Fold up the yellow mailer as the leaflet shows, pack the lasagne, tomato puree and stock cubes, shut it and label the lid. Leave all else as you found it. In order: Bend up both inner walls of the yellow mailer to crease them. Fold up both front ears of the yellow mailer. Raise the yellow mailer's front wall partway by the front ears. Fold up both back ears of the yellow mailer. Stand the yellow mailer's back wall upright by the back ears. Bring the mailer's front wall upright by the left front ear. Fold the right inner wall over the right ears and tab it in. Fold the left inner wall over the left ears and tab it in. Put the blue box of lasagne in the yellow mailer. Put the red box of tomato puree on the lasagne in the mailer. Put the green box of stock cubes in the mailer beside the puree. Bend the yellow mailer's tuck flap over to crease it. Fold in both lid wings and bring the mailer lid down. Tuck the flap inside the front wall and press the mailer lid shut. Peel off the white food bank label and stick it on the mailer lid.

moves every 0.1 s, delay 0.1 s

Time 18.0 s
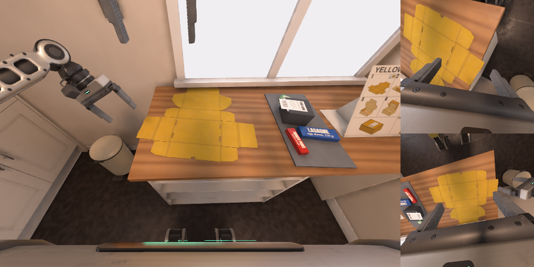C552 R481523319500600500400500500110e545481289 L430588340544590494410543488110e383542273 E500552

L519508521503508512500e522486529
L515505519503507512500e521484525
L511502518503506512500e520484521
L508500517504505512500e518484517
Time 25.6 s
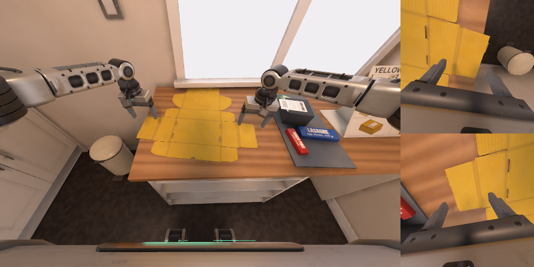C552 R555613347496600500401496510090e601541292 L437613358504600499401504510090e405539295 E500552

R500531500e495511501 L500531501e509513502
R500522500 L500522500
R500513500 L500514500
R500506500 L500506500
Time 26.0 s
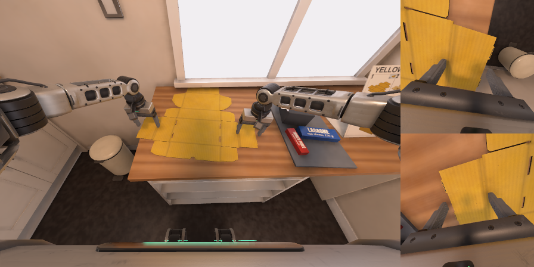C552 R556626347496600500401496510090e598546292 L436626358504600499401504510090e409545296 E500552

hold
hold
R495501500 L506501499500500500500
R490499501 L511499499
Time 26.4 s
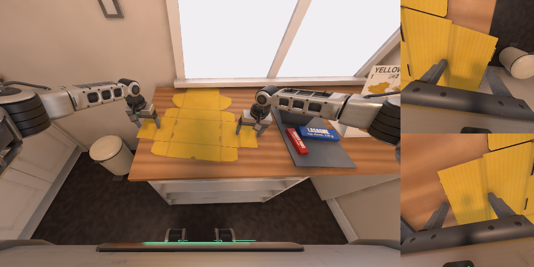C552 R556627347497600500401497510090e598547293 L436628359505600500401505510090e410546297 E500552

R489493501 L510492499
R493485501500500502500 L506485500500500499500
R491480501 L509480499
R489479501 L511480499
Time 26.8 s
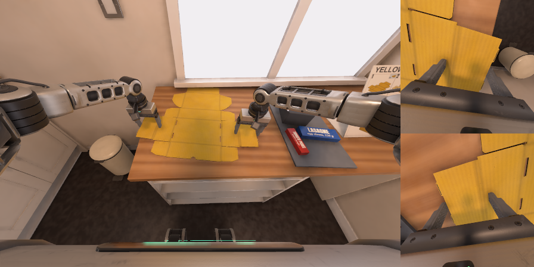C552 R554626347497600500401497510091e597546293 L438626358504600500401504509091e409544296 E500552

R486481501501499503500 L514481499
R485482501 L515483499500501497500
R482483501500500503500 L517484498
R485488501500500503500 L515488499e502492503
